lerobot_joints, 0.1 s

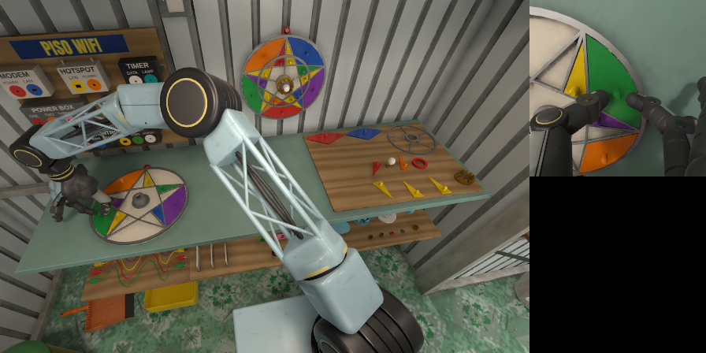R joints -27 56 46 73 -41 67 -4, 567 645 44, 0 1 -100, 18 98 1, 21, tips 0 -23 176, 30 107 170, 0 21 178, -30 105 171. Torso joints 335. Base. Camera 17 189 724, 65 -13 -75, -19 -98 0
{"j1.pos": -27.0, "j2.pos": 56.1, "j3.pos": 46.4, "j4.pos": 73.0, "j5.pos": -40.6, "j6.pos": 66.6, "j7.pos": -3.9, "grip.pos": 14, "thumb_x.pos": 0.0, "thumb_y.pos": -23.4, "thumb_z.pos": 175.9, "index_x.pos": 30.3, "index_y.pos": 106.7, "index_z.pos": 170.5, "middle_x.pos": 0.0, "middle_y.pos": 21.1, "middle_z.pos": 177.7, "ring_x.pos": -30.3, "ring_y.pos": 104.7, "ring_z.pos": 171.0, "t1.pos": 334.9, "forward.pos": 0.0, "left.pos": 0.0, "turn_left.pos": 0.0}

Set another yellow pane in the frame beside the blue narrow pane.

{"j1.pos": -25.6, "j2.pos": 53.8, "j3.pos": 48.1, "j4.pos": 73.5, "j5.pos": -39.8, "j6.pos": 68.7, "j7.pos": -4.3, "grip.pos": 20, "thumb_x.pos": 0.0, "thumb_y.pos": -28.7, "thumb_z.pos": 175.8, "index_x.pos": 30.3, "index_y.pos": 121.7, "index_z.pos": 159.5, "middle_x.pos": 0.0, "middle_y.pos": 25.7, "middle_z.pos": 178.1, "ring_x.pos": -30.3, "ring_y.pos": 119.7, "ring_z.pos": 161.0, "t1.pos": 334.0, "forward.pos": 0.0, "left.pos": 0.0, "turn_left.pos": 0.0}
